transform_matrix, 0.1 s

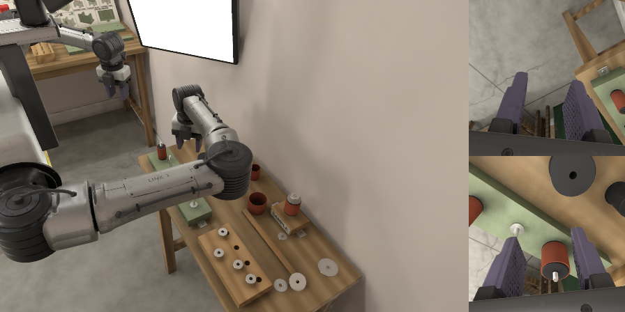R 474 48 136, 0 0 -100, 74 -68 0, 48. L 351 349 189, 0 0 -100, 70 -72 0, 39. Base. Camera 131 -699 842, 42 61 -67, 85 -53 6
right matrix: 0.676 0.737 -0.005 0.474 0.737 -0.676 -0.001 0.048 -0.004 -0.003 -1.000 0.136; gripper: 0.048
left matrix: 0.715 0.699 0.001 0.351 0.699 -0.715 0.001 0.349 0.001 0.000 -1.000 0.189; gripper: 0.039
base: 0.000 0.000 0.000

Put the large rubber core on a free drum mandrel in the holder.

right matrix: 0.676 0.737 -0.002 0.507 0.737 -0.676 -0.002 0.040 -0.003 0.000 -1.000 0.105; gripper: 0.067
left matrix: 0.715 0.699 0.001 0.350 0.699 -0.715 0.001 0.350 0.001 0.000 -1.000 0.189
